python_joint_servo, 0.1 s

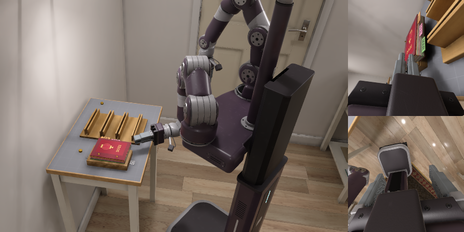R joints -1 0 26 129 0 25 1, 307 -187 212, 0 0 -100, 0 -100 0, 94. L joints -43 58 60 67 103 -85 -77, 363 204 68, 48 88 -7, 8 -12 -99, 7. Torso joints 758. Base. Camera -404 932 1018, 49 -63 -61, -76 -65 5
right.servo_j([-0.013, -0.003, 0.461, 2.251, -0.007, 0.431, 0.018])
right.gripper.move(0.094)
left.servo_j([-0.742, 1.019, 1.056, 1.162, 1.806, -1.477, -1.346])
left.gripper.move(0.007)
torso.move(0.758)
base.move(0.000, 0.000, 0.000)

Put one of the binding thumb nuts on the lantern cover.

right.servo_j([-0.025, -0.012, 0.465, 2.263, 0.002, 0.427, 0.022])
left.servo_j([-0.777, 0.933, 1.088, 1.241, 1.840, -1.468, -1.324])
left.gripper.move(0.014)
